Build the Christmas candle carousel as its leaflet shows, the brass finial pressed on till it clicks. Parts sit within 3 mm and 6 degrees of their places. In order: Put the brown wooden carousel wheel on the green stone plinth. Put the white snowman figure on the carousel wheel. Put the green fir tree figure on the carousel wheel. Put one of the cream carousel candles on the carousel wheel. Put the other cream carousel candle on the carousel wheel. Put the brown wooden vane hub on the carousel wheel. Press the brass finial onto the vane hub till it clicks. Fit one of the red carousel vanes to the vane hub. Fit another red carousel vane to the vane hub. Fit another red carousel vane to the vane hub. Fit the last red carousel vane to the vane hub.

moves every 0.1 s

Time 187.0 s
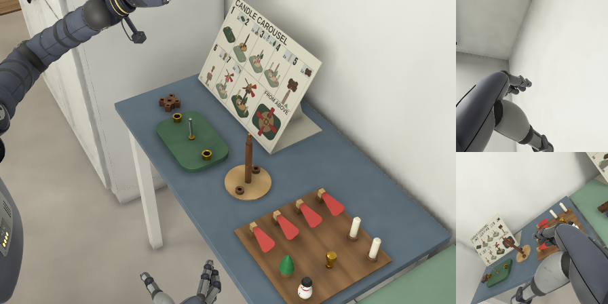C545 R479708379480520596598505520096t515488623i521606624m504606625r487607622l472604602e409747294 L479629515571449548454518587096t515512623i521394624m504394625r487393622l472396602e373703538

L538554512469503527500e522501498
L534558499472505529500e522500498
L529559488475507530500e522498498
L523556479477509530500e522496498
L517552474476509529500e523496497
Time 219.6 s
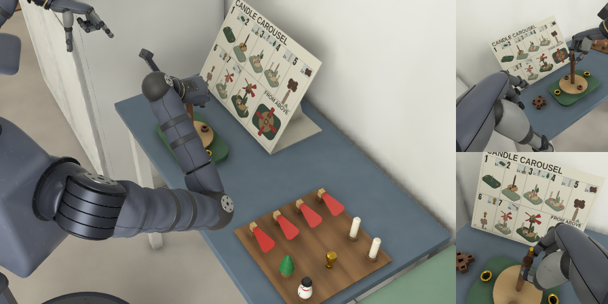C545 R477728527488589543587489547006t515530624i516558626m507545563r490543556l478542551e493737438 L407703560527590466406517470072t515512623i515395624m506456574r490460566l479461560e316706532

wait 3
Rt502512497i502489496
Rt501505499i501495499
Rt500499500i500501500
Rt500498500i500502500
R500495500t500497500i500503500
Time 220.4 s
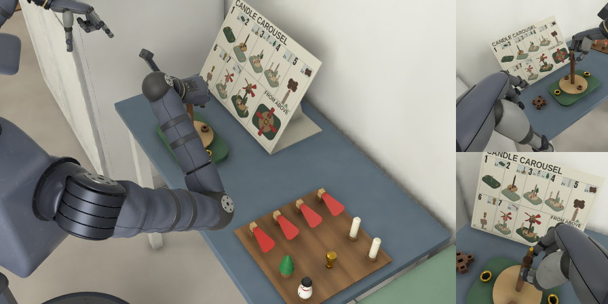C545 R477728527488589543587489547009t516528625i516559626m507545563r490543556l478542551e493737437 L407703560527590467406517470072t515512623i515395624m506456574r490460566l479461560e316706532

R500488500t500496500i499504500
R500481500t500491500i499512500m500498503r500498504l500498503
R499477499t500485500i499519500m500498504l500499503
R500474499t500489500m500499508r500498507l501498506
R501474498t500494499i500509499l500499504
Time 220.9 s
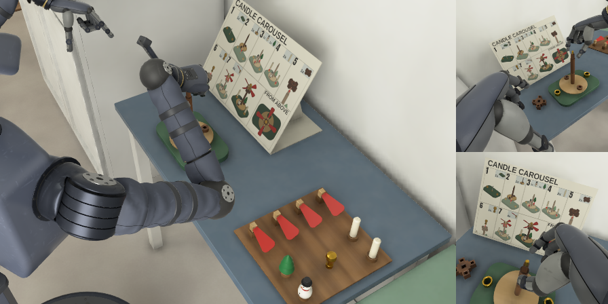C545 R477718527488589544587489547030t515515625i515577626m507543568r490541560l478541554e494732443 L407703560527590467406517470072t515512623i515395624m506456574r490460566l479461560e316706532

R505479490498498499500m500501506r500500504l500500503
R511485480497497498500r500500502l500500502
R519493467495495497500r500500502
R524500458493493496500m500500501r500500502e529490468
R526505454492492495500l501500501e538482455
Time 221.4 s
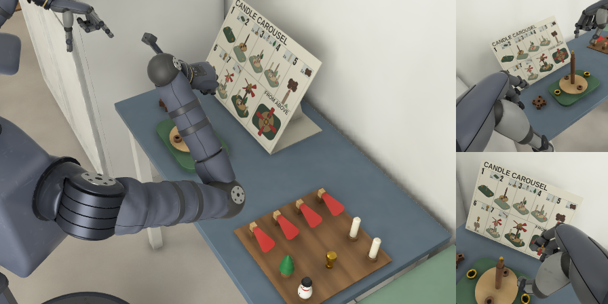C545 R484711514489593536583489554033t515514624i515580625m507544574r490540565l478540558e502728436 L407703560527590466406517470072t515512623i515395624m506456574r490460566l479461560e316706532

R526507454492492494500e534484450
R526509454492492494500e524491450
R525511454492492494500l500499501e518494447
R525512454492492494500
R527512454493492494500
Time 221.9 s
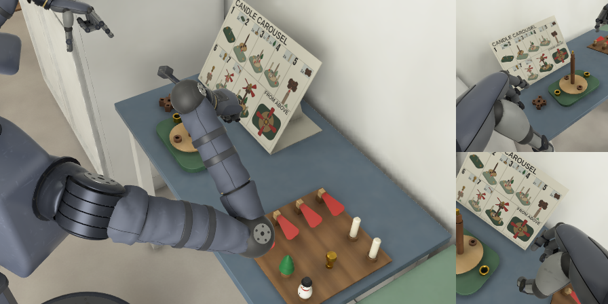C545 R497716488496598521573489568033t515514624i515580625m507544574r490541566l479539559e514723406 L407703560527590466406517470072t515512623i515395624m506456574r490460566l479461560e316706532

R530513456493492493500
R532512460493492493500
R530511464494493493500
R526510467495494494500e491488451
R524510467495494494500e483515467
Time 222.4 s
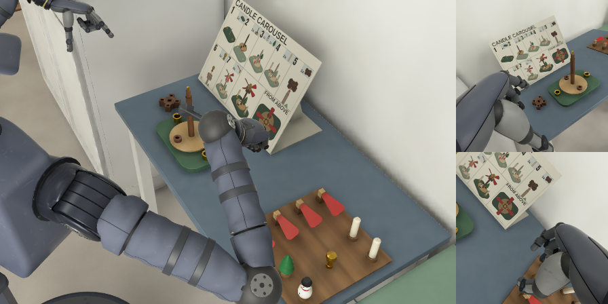C545 R512721468505599511562488577033t515514624i515580625m507544574r490541566l478539560e513714372 L408703560527590466406517470072t515512623i515395624m506456574r490460566l479461560e316706532

R525512463495494494500e475532474
R526514457495494493500e469535474
R524515453495493492500
R521516452495493492500
R518517451494493491500
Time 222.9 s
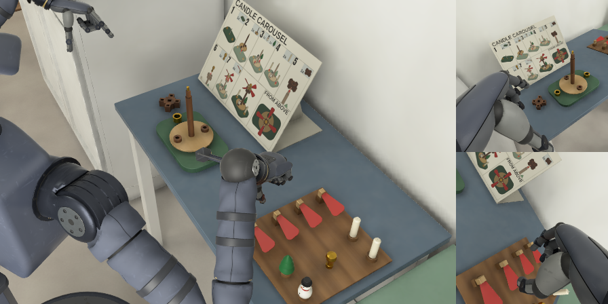C545 R525727446516599504550488586033t515514624i515580625m507544574r490541566l478539560e495733359 L407703560527590466406517470072t515512623i515395624m506456574r490460566l479461560e316706532

R516517450494493491500
R515518449495492491500
R516519450496492491500
R520519452496492491500
R522519455496493491500
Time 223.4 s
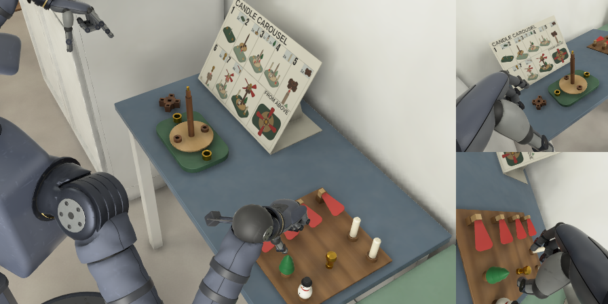C545 R534735419532595500535488593033t515514624i515580625m507544574r490541566l478539560e471743349 L407703560527590466406517470072t515512623i515395624m506456574r490460566l479461560e316706532

R522521459496494492500
R518520466497495494500
R511517478
R505513490
R502508497500500499500
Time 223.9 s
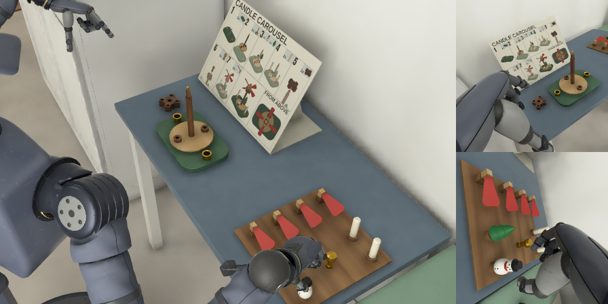C545 R543745401541591499526489596033t515514624i515580625m507544574r490541566l478539560e462746346 L407703560527590467406517470072t515512623i515395624m506456574r490460566l479461560e316706532

hold
hold
hold
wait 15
R500505500t500503500i500497500
R500510500499499501500t500505500i500495500
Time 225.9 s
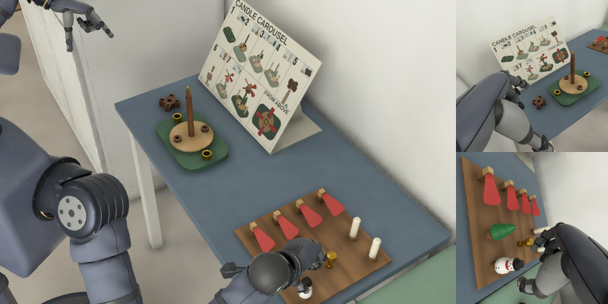C545 R543745401542591499526489596033t515514624i515580625m507544574r490541566l478539560e461746347 L407703560527590467406517470072t515512623i515395624m506456574r490460566l479461560e316706532

R501515499
R501518499t499504500i500495500
R500516500t499503500i500496500
R499512500t500503500i500496500
R500507500t500503500i500496500
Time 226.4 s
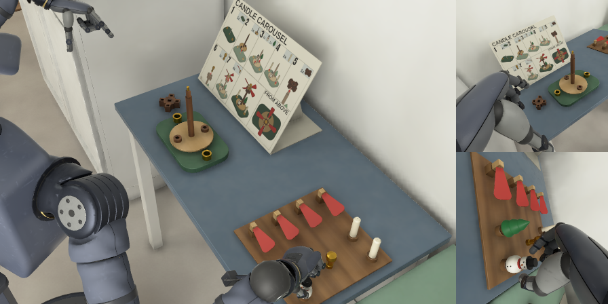C545 R544753401541591499525490596023t515520624i515572625m507544574r490541566l478539560e458748347 L407703560527590467406517470072t515512623i515395624m506456574r490460566l479461560e316706532

Rt500503500i500496500
Rt500503500i500496500
Rt500503500i500496500
Rt500503500i500496500
Ri500496500
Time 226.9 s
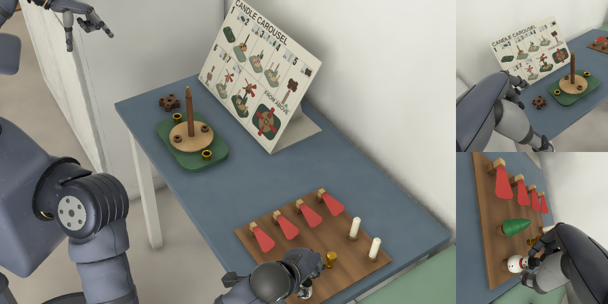C545 R544754401541591499525490596016t515524624i515566625m507544574r490541566l478539560e457748348 L407703560527590467406517470072t515512623i515395624m506456574r490460566l479461560e316706532

Rt500503500i500495500
Rt500503500i500495500
Ri500495500
Rt500503500i501495500
Rt500502500i500497499
Rt500506499i501494498m500500498r500500499l501500498
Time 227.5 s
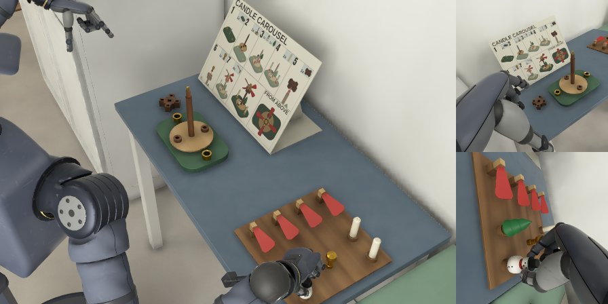C545 R544754401542591499525490596011t515527624i516561626m507544574r490541566l478539560e457748348 L407703560527590467406517470072t515512623i515395624m506456574r490460566l479461560e316706532

Rt501511497i502490496m500500497r500500497
Rl501501497
Rt501512497i501489497m500500497r500500497
Ri501489497m500500497r500500497l501500497
R500496500m500500497l500500498
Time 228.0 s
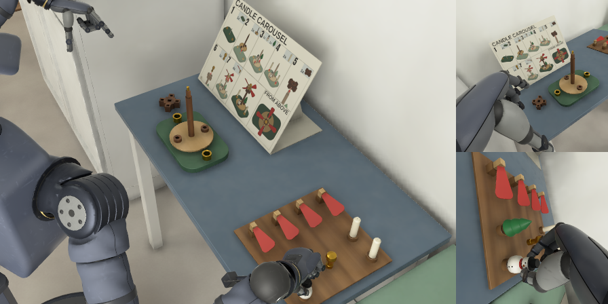C545 R544754401541591498525490596009t515528624i516560625m507544570r490541562l479540556e457748348 L407703560527590467406517470072t515512623i515395624m506456574r490460566l479461560e316706532

R500490500m500500497r500500497l500500498
R499481501m500500497l500500498
R498472502m500500497r500501497l500501498
R494464509
R489460518m500500497r500501498l500501498
